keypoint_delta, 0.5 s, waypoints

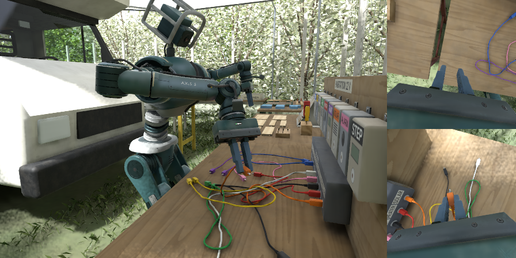R 120 212 617, 15 86 -50, -96 1 -27, 14. L 317 136 1471, 19 98 -7, -35 0 -94, 28. Base. Camera 368, 0 18 98, 100 2 0

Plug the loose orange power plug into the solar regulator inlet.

R551455514538499535575499525 L500500500 B500500500
